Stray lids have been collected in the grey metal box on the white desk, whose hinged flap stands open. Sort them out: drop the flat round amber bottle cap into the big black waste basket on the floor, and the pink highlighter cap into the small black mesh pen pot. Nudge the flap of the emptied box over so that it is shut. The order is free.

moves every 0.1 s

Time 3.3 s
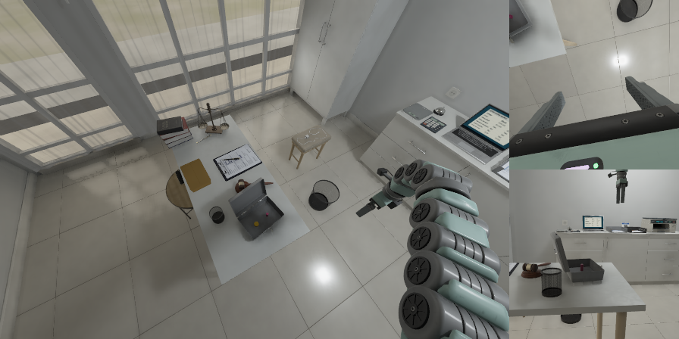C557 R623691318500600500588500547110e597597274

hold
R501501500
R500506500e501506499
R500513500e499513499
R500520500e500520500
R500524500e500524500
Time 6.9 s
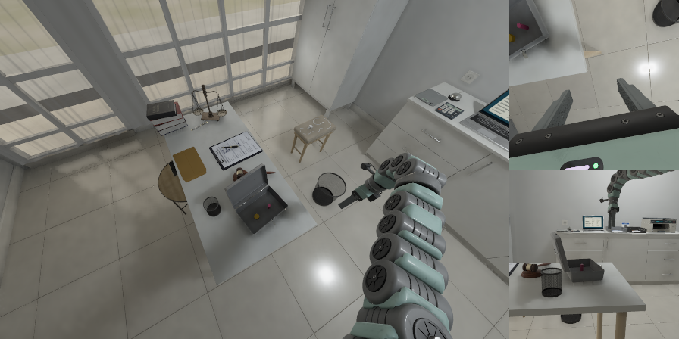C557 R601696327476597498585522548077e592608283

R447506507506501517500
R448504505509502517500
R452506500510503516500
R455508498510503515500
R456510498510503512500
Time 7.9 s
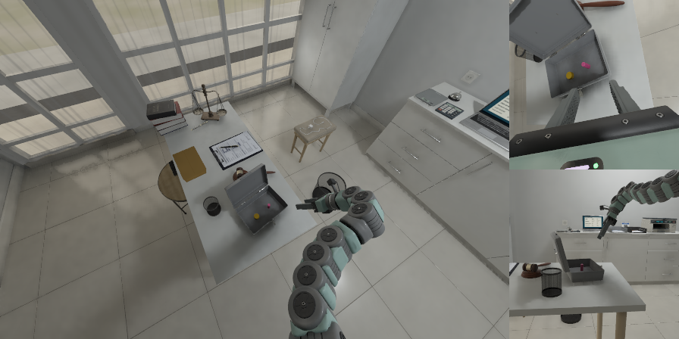C557 R552708329446580526578535552056e557644272

R455526508503501491500e427511508
R453528507501500488500
R455529507500499485500
R457529507499498482500
R455527507498497481500
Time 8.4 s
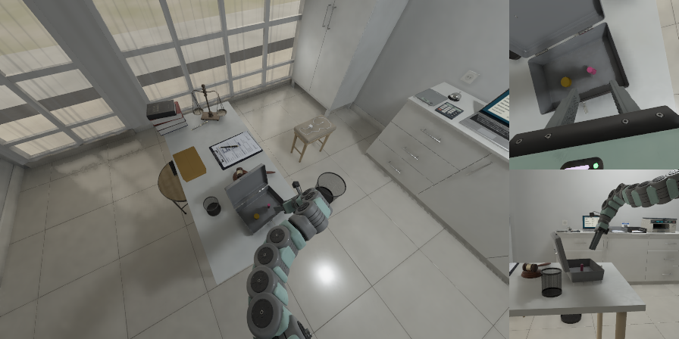C557 R528724333467591526583515554056e520650274

R454524506497496482500
R453522504496495483500
R452516501496494485500
R451511496496494488500
R460506493497495491500
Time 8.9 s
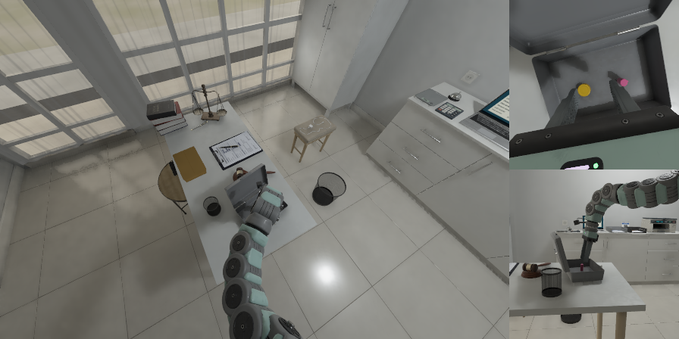C557 R503733333489598516578499562056e493652271

R471502492497496494500
R485500495
R494499499
hold
hold
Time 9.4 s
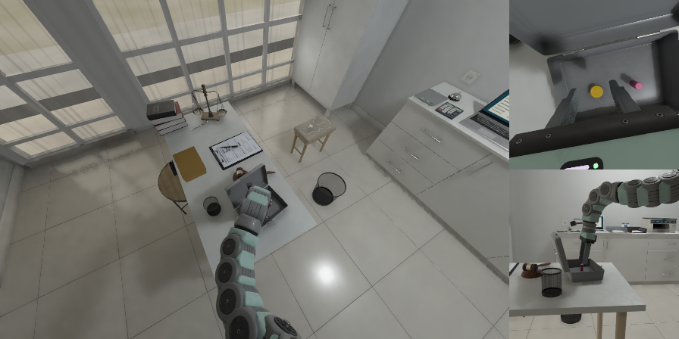C557 R498733331492599514577497564056e486652269

R503508497497500499500
R505516495494500497500
R507522493492501496500
R506525492491501495500
R507526494493501496500
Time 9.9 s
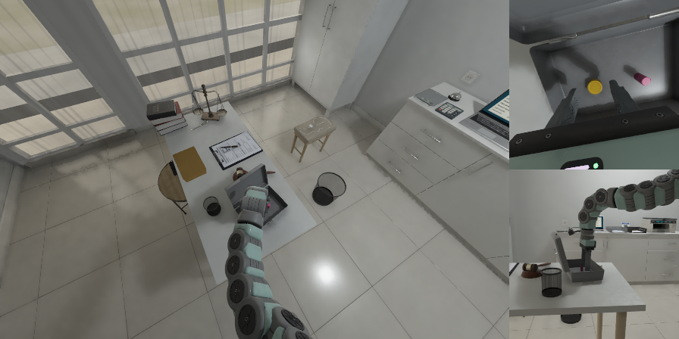C557 R500743328499600502577499563056e491655274

R503524496497500498460
R501520497499500500460
R501513500500500501460
R500506502501500501460
R499502500501500500460
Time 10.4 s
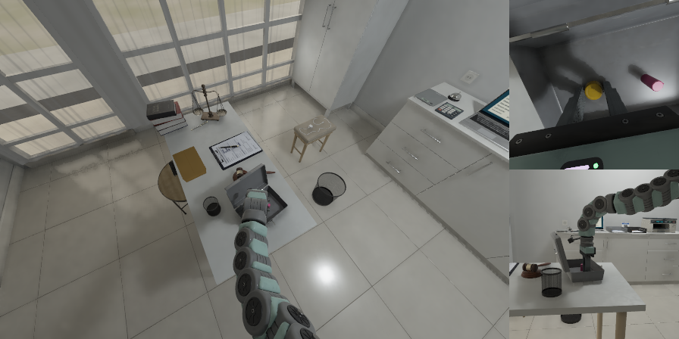C557 R501751327500600500577500563031e495659276

R500500499500500500466
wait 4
R500500500
hold
hold
R500488500
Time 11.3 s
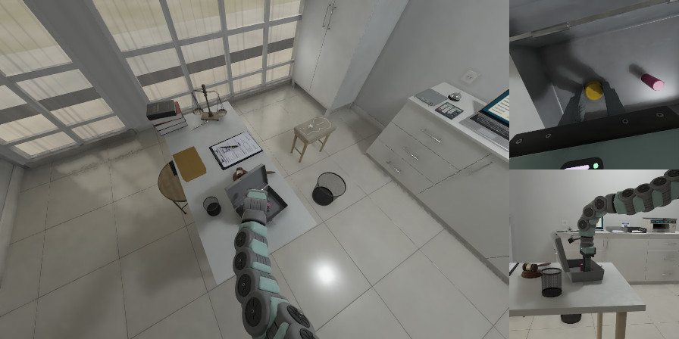C557 R501751327500600500577500563031e495659276

R500474500
R498463500
R499457501
R499462501
R499472500499500499500
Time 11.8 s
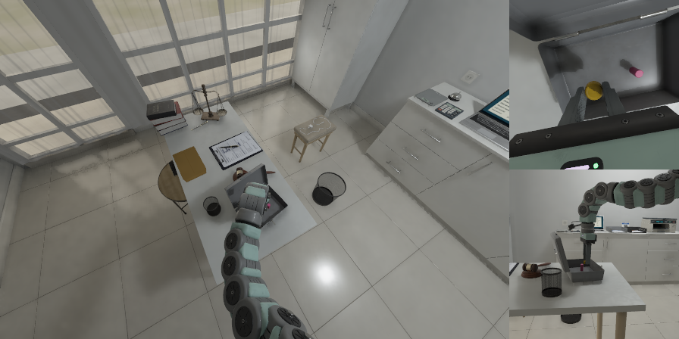C557 R501733327499600501578500563031e488651274

R500485500
hold
hold
hold
hold
B500497500
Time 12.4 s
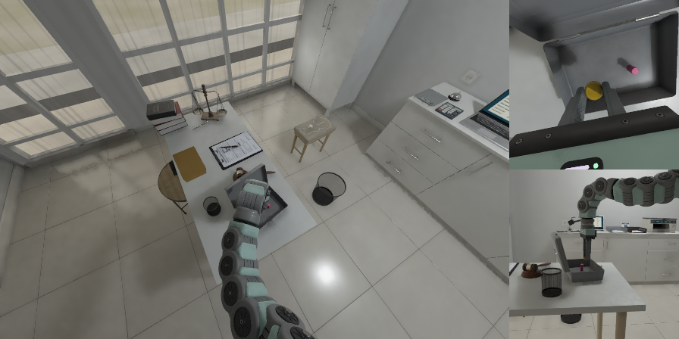C557 R501729327500600500578500563031e487650274

B500492500
B500486500
B500480500
B500474500
B500469500
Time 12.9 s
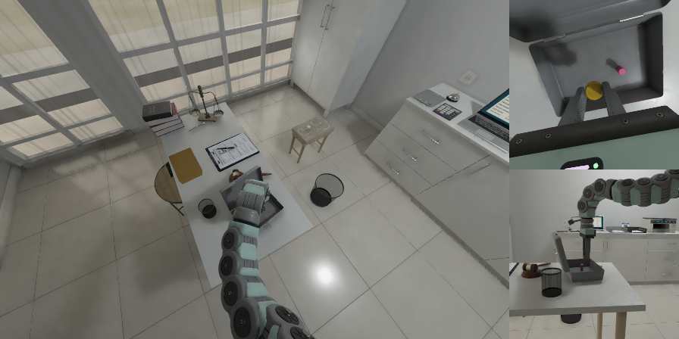C557 R501729327500600500578500563031e487650274

B500464501
B500459501
B500454500
B500450500
B500446500
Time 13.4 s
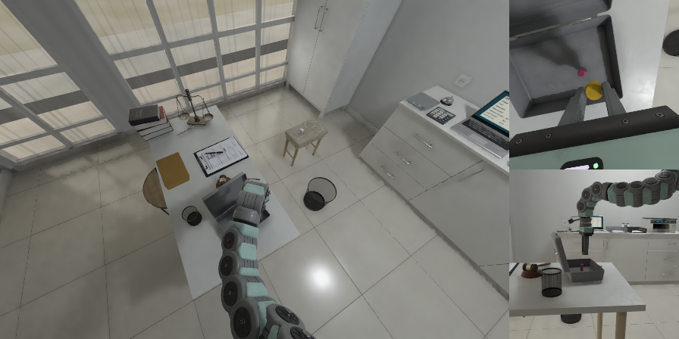C557 R501729327500600500578500563031e487650274

B500443501
B500439501
B500436501
B500433500
B499431500
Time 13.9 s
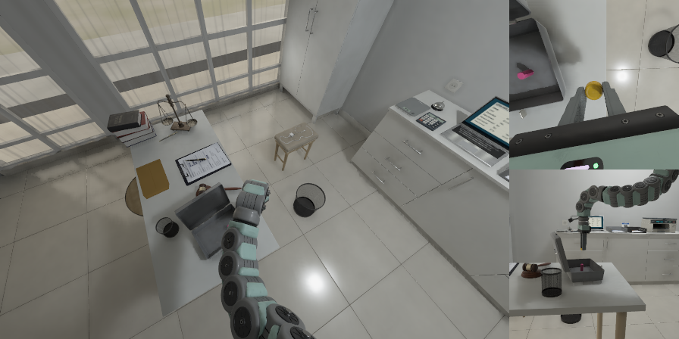C557 R501729327500600500578500563031e487650274

B499430500
R500500500 B500428501
B500427501
B500427501
B499428500
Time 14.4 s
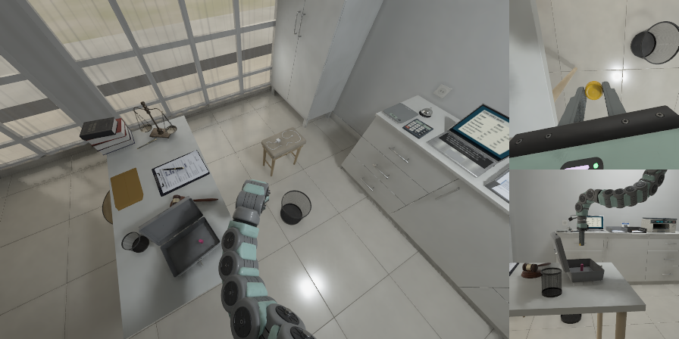C557 R501729327500600500578500563031e487650274

B499428500
B500429501
B500431501
B499433501
B499435500
